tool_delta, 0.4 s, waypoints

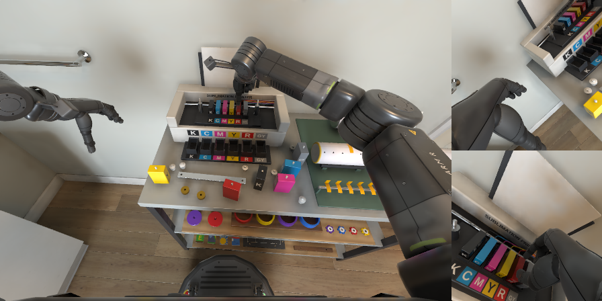R 48 401 563, -1 100 1, 6 -1 100, 11, tips 15 28 124, 15 66 126, 6 44 74, -10 40 66, -21 39 59. L -339 371 358, 0 100 0, -25 0 -97, 96, tips 15 12 123, 21 -106 124, 4 -106 125, -13 -107 122, -28 -104 102. Base. Head 0 50. Camera 563, 0 78 62, 100 0 0

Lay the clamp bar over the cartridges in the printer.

R500500464500500500501t500500500i500500500m500500500l500500500 L500500500 B500500500
